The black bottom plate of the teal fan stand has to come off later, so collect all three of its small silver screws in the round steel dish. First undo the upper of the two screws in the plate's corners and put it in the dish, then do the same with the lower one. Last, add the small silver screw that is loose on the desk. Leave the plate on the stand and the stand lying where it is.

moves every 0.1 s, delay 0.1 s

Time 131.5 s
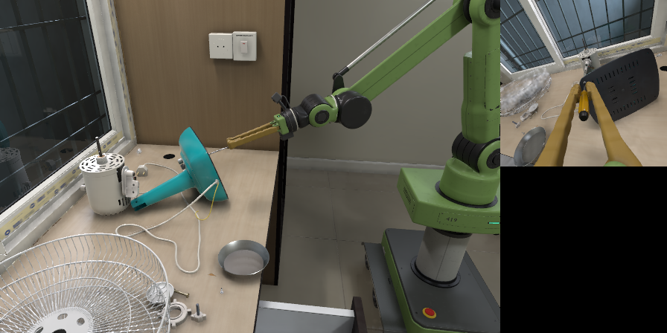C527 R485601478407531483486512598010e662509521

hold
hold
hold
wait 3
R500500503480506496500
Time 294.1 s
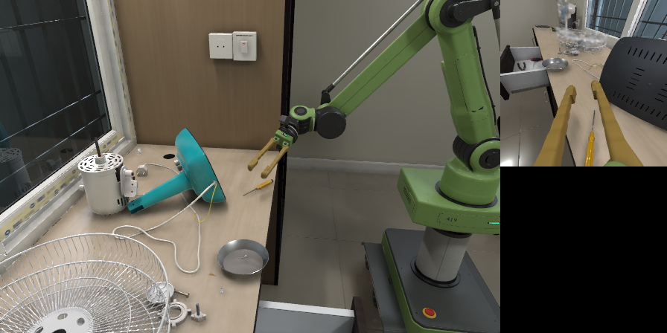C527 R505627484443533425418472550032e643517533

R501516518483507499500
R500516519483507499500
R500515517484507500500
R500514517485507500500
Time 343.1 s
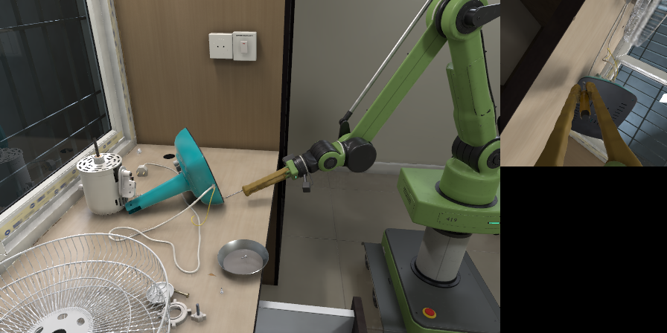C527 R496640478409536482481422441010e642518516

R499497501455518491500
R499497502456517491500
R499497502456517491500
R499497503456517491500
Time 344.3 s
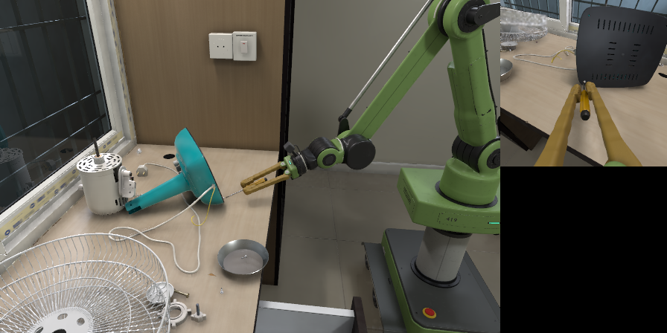C527 R495638479409536482469466589010e644517516

hold
R498500502
R497501502
R497501501
R498500501
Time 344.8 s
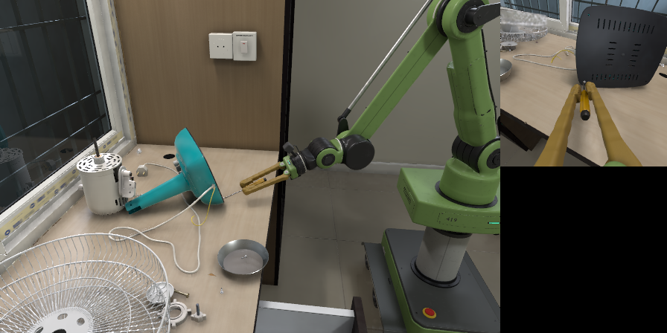C527 R495638479409536482469466589010e643517516

hold
R497500501
hold
hold
hold
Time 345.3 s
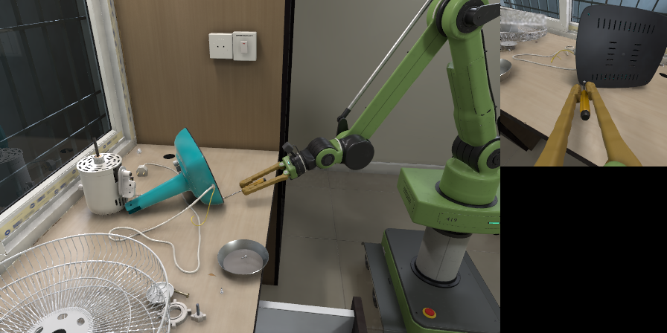C527 R494638479409536482469466589010e643517516

R498501500518493504500
R498501499537485508500
R499502499545482509500
R499502499546481509500
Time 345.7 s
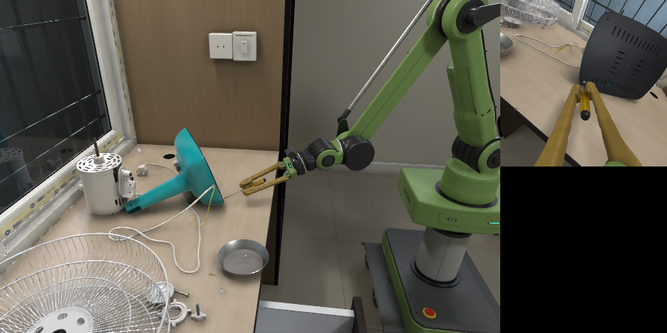C527 R495638479409536482462437568010e643518516

R499502500546481510500
R499503500546481509500
R499503501546482509500
R499503501545482509500
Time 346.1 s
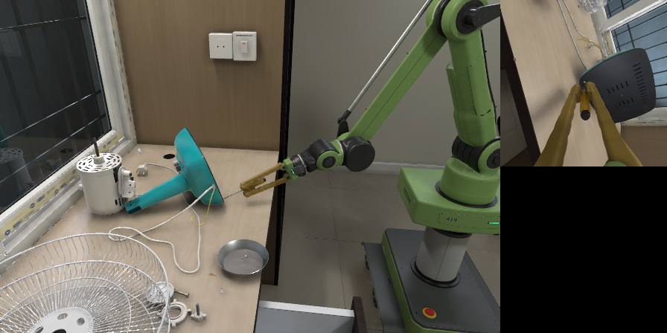C527 R495639478409536482463407503010e642518516

R499503502544482509500
R498502502532487506500
R498501501514494503500
hold
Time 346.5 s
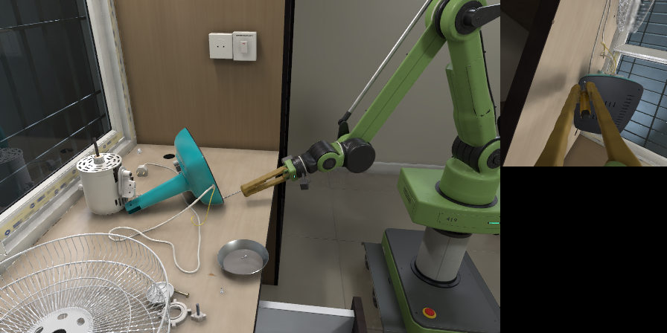C527 R495640479408536482477417450010e642518515

R498500501501499500500
hold
hold
R498501502518493504500
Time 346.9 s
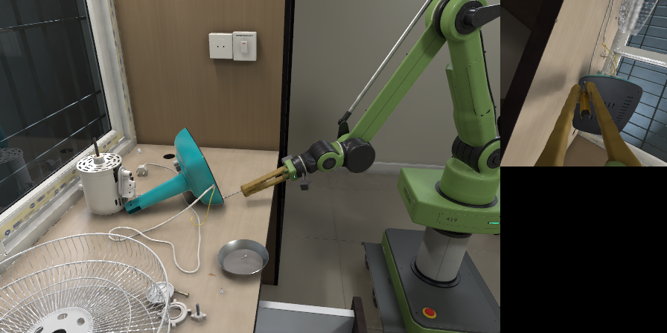C527 R495640478408536482477417449010e642518515

R498502502536485507500
R498502503544482509500
R498502503544482509500
R498501504544482509500
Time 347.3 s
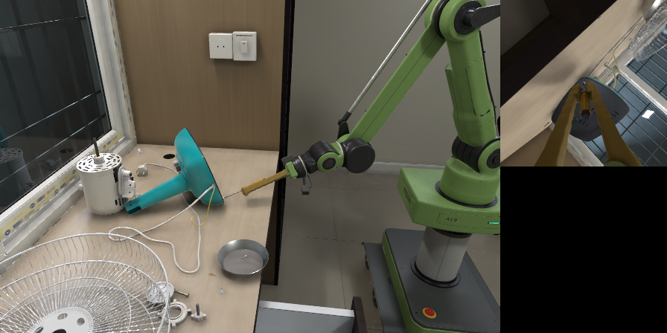C527 R496641479408536482498450413010e641518515

R498501504545482509500
R497500504545482509500
R497500504545483509500
R497499504545483509500
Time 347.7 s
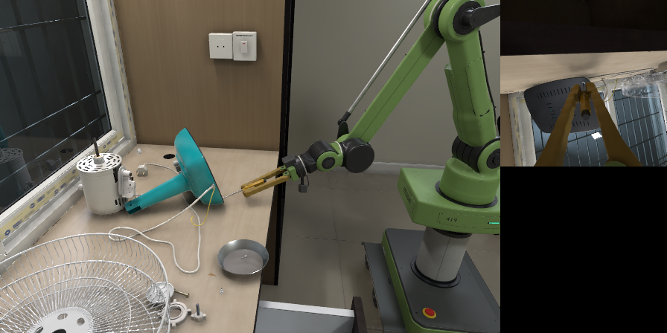C527 R495641480409536482524513404010e641519516

R497499504545482509500
R497499503544482509500
R497499503544482510500
R497498503545482510500
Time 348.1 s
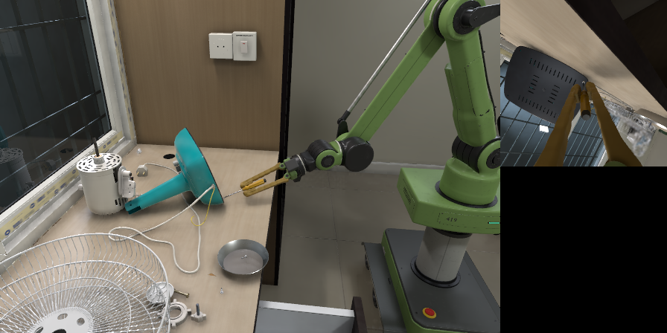C527 R495641481409536482540570440009e641518516

R497498503545482509500
R497497502545483509500
R497497501545483509500
R497497501545482509500
